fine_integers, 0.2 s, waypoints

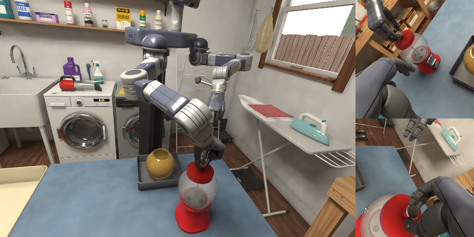R 533 -443 1091, 0 1 -100, 9 100 1, 24, tips 15 27 125, 24 67 126, 6 65 126, -10 40 66, -21 39 60. L 430 -201 1110, 0 0 -100, -38 93 0, 96, tips 15 13 123, 24 -106 124, 6 -106 125, -10 -40 66, -21 -39 60. Base. Camera 715 -890 1468, -50 75 -43, 81 58 9
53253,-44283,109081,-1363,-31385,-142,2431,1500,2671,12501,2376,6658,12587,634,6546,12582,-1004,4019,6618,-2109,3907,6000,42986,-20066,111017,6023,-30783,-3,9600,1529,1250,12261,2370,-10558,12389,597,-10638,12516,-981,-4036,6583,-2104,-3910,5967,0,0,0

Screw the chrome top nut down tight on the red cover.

53229,-44310,109083,-1072,-31385,-124,931,1600,3771,12201,2276,6258,12387,634,6246,12382,-1004,4019,6518,-2111,3906,5927,42998,-20071,111022,6027,-30786,-1,9600,1528,1279,12278,2375,-10562,12387,590,-10699,12507,-986,-4027,6571,-2159,-3917,5912,1,2,2
